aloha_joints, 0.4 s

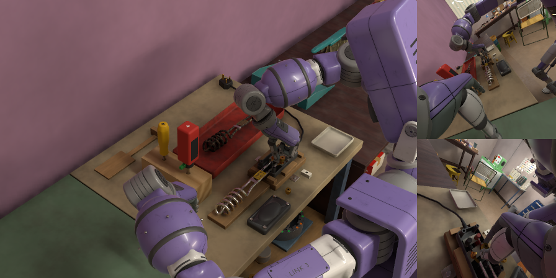R joints 128 17 -108 82 117 -108 -152, 457 -92 903, 0 0 -100, -82 -58 0, 4, tips 15 34 124, 16 61 125, 6 44 68, -10 41 60. L joints 113 82 -74 102 122 -78 -58, 435 324 984, 1 0 -100, -23 97 0, 66, tips 15 8 124, 16 -102 125, 6 -43 74, -10 -40 66. Torso joints 373. Base. Camera -154 909 1926, 51 -57 -64, -74 -68 2
[1.974, 1.435, -1.291, 1.781, 2.127, -1.361, -1.017, 0.69, 0.015, 0.008, 0.124, 0.016, -0.102, 0.125, 0.006, -0.043, 0.074, -0.010, -0.040, 0.066, 2.233, 0.295, -1.884, 1.435, 2.039, -1.889, -2.648, 0.04, 0.015, 0.034, 0.124, 0.016, 0.061, 0.125, 0.006, 0.044, 0.068, -0.010, 0.041, 0.060, 0.373, 0.000, 0.000, 0.000]

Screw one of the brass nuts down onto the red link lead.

[1.980, 1.434, -1.287, 1.781, 2.127, -1.368, -1.013, 0.68, 0.015, 0.008, 0.124, 0.016, -0.102, 0.125, 0.006, -0.044, 0.074, -0.010, -0.040, 0.066, 2.225, 0.443, -1.872, 1.402, 2.283, -1.667, -2.112, 0.00, 0.016, 0.037, 0.123, 0.017, 0.058, 0.124, 0.006, 0.044, 0.067, -0.010, 0.041, 0.059, 0.371, 0.000, 0.000, 0.000]
